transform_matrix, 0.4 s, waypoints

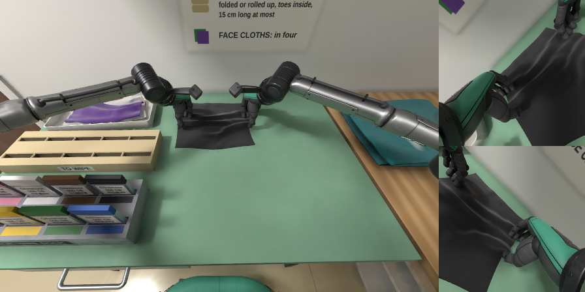R 630 -98 816, -3 3 -100, 98 20 -3, 39, tips 15 21 124, 21 75 126, 4 75 125, -13 74 122, -27 77 109. L 628 117 815, -2 -2 -100, -98 20 1, 44, tips 15 -18 124, 21 -75 125, 4 -79 125, -13 -76 122, -27 -78 109. Base. Head 0 38. Camera 174 0 1218, 64 0 -77, 0 -100 0
right matrix: -0.202 0.979 -0.034 0.630 0.979 0.203 0.035 -0.098 0.041 -0.026 -0.999 0.816; gripper: 0.039; thumb: 0.015 0.021 0.124; index: 0.021 0.075 0.126; middle: 0.004 0.075 0.125; ring: -0.013 0.074 0.122; little: -0.027 0.077 0.109
left matrix: -0.204 -0.979 -0.020 0.628 -0.979 0.205 -0.023 0.117 0.026 0.015 -1.000 0.815; gripper: 0.044; thumb: 0.015 -0.018 0.124; index: 0.021 -0.075 0.125; middle: 0.004 -0.079 0.125; ring: -0.013 -0.076 0.122; little: -0.027 -0.078 0.109
base: 0.000 0.000 0.000
head: 0.000 0.665

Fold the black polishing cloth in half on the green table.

right matrix: -0.200 0.979 -0.046 0.636 0.979 0.202 0.034 -0.097 0.043 -0.038 -0.998 0.813; gripper: 0.000; thumb: 0.017 0.051 0.116; index: 0.020 0.056 0.121; middle: 0.005 0.064 0.123; ring: -0.013 0.066 0.122; little: -0.028 0.068 0.109
left matrix: -0.207 -0.978 -0.030 0.633 -0.978 0.208 -0.019 0.116 0.025 0.025 -0.999 0.814; gripper: 0.034; thumb: 0.015 -0.022 0.124; index: 0.021 -0.070 0.125; middle: 0.004 -0.072 0.125; ring: -0.013 -0.070 0.122; little: -0.027 -0.073 0.109
